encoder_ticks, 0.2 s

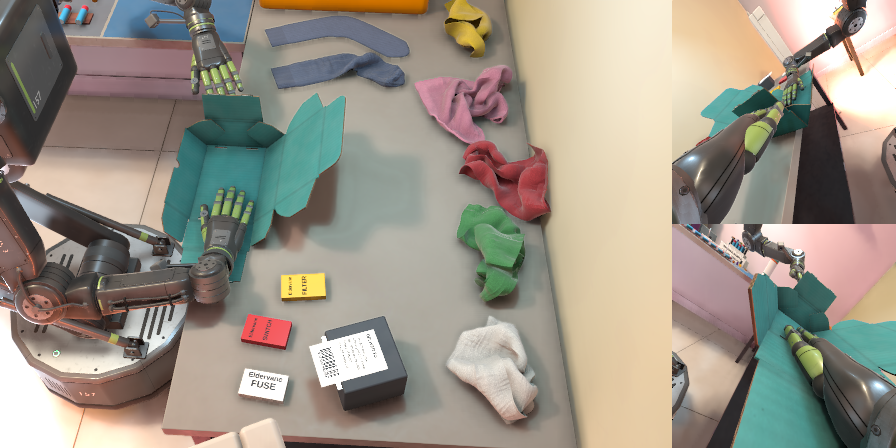R joints 17 23 -13 83 89 -85 -79, 413 -114 705, -4 46 -89, 2 89 46, 30, tips 54 104 74, 27 146 94, 5 153 102, -17 145 97, -40 123 85. L joints -7 59 -2 124 95 -56 -46, 349 211 813, 12 -28 -95, -38 87 -31, 28, tips 55 -104 74, 26 -140 101, 4 -154 102, -18 -145 97, -40 -122 85. Torso joints 339. Base. Camera 698 -933 1853, -3 61 -79, 100 6 0
2241,2305,1898,2991,3061,1080,1151,30,54,104,74,27,146,94,5,153,102,-17,145,97,-40,123,85,1964,2719,2028,3455,3130,1410,1530,28,55,-104,74,26,-140,101,4,-154,102,-18,-145,97,-40,-122,85,339,0,0,2048

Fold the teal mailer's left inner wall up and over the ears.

2244,2306,1878,2988,3032,1079,1169,28,53,104,74,27,146,94,6,149,107,-16,132,109,-40,119,89,2063,2698,1935,3488,3044,1405,1637,29,55,-104,74,26,-143,97,5,-156,98,-18,-145,97,-40,-122,85,339,0,0,2048
